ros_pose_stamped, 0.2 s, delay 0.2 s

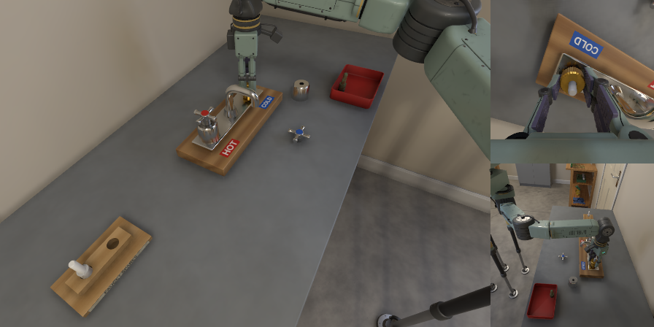R 826 -216 838, 0 0 -100, -55 83 1, 39. Base. Camera 445 286 1243, 40 -50 -77, -80 -60 -3
pose: {position: {x: 0.8263, y: -0.2161, z: 0.8382}, orientation: {x: 0.287, y: -0.958, z: -0.003, w: 0.001}}
gripper: {position: 0.0388}
base: {forward: 0.0000, left: 0.0000, turn_left: 0.000}

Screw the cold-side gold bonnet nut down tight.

pose: {position: {x: 0.8264, y: -0.2160, z: 0.8382}, orientation: {x: 0.436, y: -0.900, z: -0.003, w: 0.001}}
gripper: {position: 0.0538}
base: {forward: -0.0001, left: 0.0000, turn_left: 0.000}
